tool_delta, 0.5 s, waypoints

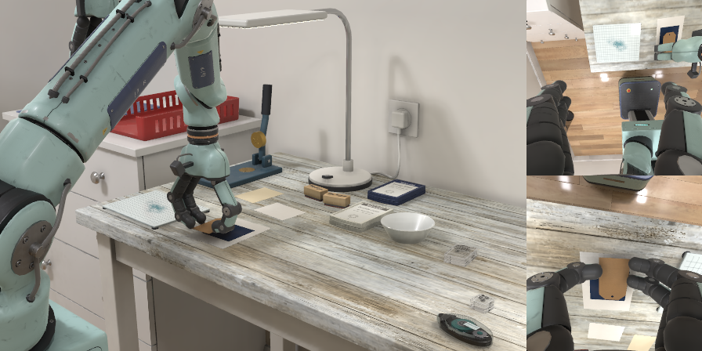R -124 515 1362, -1 100 1, -76 -1 66, 38, tips 0 -30 158, 15 30 160, -15 31 160. L -330 226 1494, 0 100 0, 71 0 -71, 152, tips 0 92 177, 15 -91 178, -15 -91 178. Camera 538, -1 29 96, 100 3 0

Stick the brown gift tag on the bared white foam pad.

R495524510500500500498t500501499i500499500m500498501 L500500500
